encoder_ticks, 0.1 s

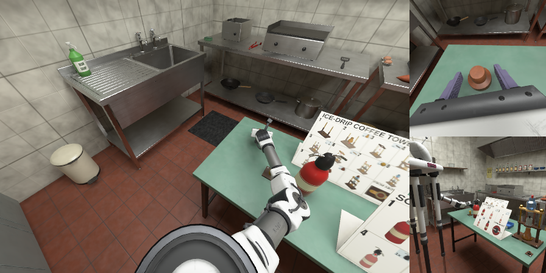R joints 68 61 -82 59 -147 28 33, 907 -440 798, 76 -34 -54, -40 -91 1, 72. Torso joints 682. Base. Head -7 46. Camera 250 -10 1475, 69 -8 -72, -12 -99 0
2821,2740,1112,2721,370,2371,2429,72,682,0,0,2048,1968,2569

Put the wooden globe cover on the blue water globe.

2821,2740,1112,2720,370,2370,2429,32,682,0,0,2048,1967,2568
